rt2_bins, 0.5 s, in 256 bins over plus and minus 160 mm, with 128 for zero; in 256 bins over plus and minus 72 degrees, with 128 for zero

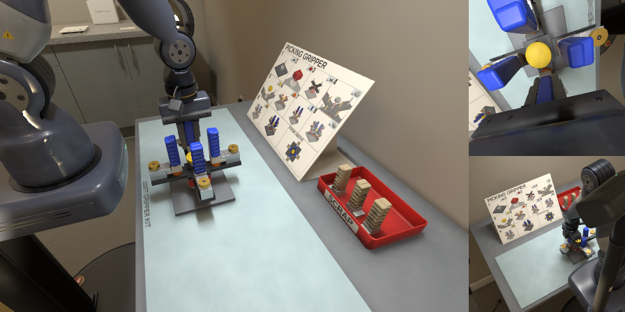R 336 38 128, 1 0 -100, -100 -2 -1, 22. Base. Camera 293 -478 466, 23 76 -61, 95 -31 -3

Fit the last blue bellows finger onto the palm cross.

0 128 128 124 128 128 128 212 128 128 128
